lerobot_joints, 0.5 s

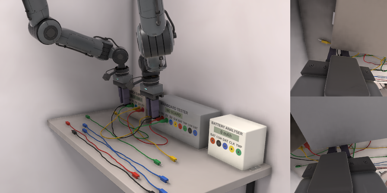R joints 18 -2 -41 61 -17 -73 74, 444 5 75, 10 -3 -99, -30 -95 0, 18. L joints 18 11 -13 61 -37 -66 29, 511 220 76, 10 -3 -99, -29 -96 0, 18. Torso joints 721. Base. Camera -576 -779 476, 75 61 -25, 63 -78 1
{"right_j1.pos": 17.8, "right_j2.pos": -2.5, "right_j3.pos": -41.4, "right_j4.pos": 61.3, "right_j5.pos": -16.5, "right_j6.pos": -72.7, "right_j7.pos": 74.0, "right_grip.pos": 19, "left_j1.pos": 17.6, "left_j2.pos": 10.5, "left_j3.pos": -13.3, "left_j4.pos": 61.0, "left_j5.pos": -37.3, "left_j6.pos": -65.7, "left_j7.pos": 29.2, "left_grip.pos": 19, "t1.pos": 720.8, "forward.pos": 0.0, "left.pos": 0.0, "turn_left.pos": 0.0}

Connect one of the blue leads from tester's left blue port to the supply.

{"right_j1.pos": -1.0, "right_j2.pos": 9.0, "right_j3.pos": -39.7, "right_j4.pos": 91.2, "right_j5.pos": -4.6, "right_j6.pos": -84.1, "right_j7.pos": 88.8, "right_grip.pos": 25, "left_j1.pos": 2.1, "left_j2.pos": 8.0, "left_j3.pos": -5.2, "left_j4.pos": 83.1, "left_j5.pos": -31.4, "left_j6.pos": -77.0, "left_j7.pos": 46.5, "left_grip.pos": 24, "t1.pos": 720.8, "forward.pos": 0.0, "left.pos": -0.1, "turn_left.pos": 0.0}
